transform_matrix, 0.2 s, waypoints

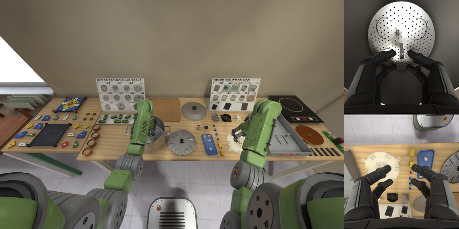R 455 -412 201, 0 0 -100, 0 100 0, 43, tips 18 -30 146, 18 30 146, -18 30 146, -18 -30 146. L 559 149 107, 1 0 -100, 100 0 1, 24, tips 18 20 146, 18 -20 146, -18 -18 146, -18 18 146. Base. Head 0 49. Camera 112 -1 818, 65 0 -76, 0 -100 0
right matrix: -1.000 0.000 0.001 0.455 0.000 1.000 0.001 -0.412 -0.001 0.001 -1.000 0.201; gripper: 0.043; thumb: 0.018 -0.030 0.146; index: 0.018 0.030 0.146; middle: -0.018 0.030 0.146; ring: -0.018 -0.030 0.146
left matrix: 0.003 1.000 0.005 0.559 1.000 -0.003 0.004 0.149 0.004 0.005 -1.000 0.107; gripper: 0.024; thumb: 0.018 0.020 0.146; index: 0.018 -0.020 0.146; middle: -0.018 -0.018 0.146; ring: -0.018 0.018 0.146
base: 0.000 0.000 0.000
head: 0.001 0.861

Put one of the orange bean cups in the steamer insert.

right matrix: -1.000 0.000 0.001 0.455 0.000 1.000 0.000 -0.412 -0.001 0.000 -1.000 0.201; gripper: 0.044
left matrix: 0.002 1.000 0.005 0.559 1.000 -0.002 0.004 0.149 0.004 0.005 -1.000 0.114; gripper: 0.025; thumb: 0.018 0.020 0.147; index: 0.018 -0.021 0.146; middle: -0.018 -0.019 0.146; ring: -0.018 0.019 0.146
head: -0.002 0.861
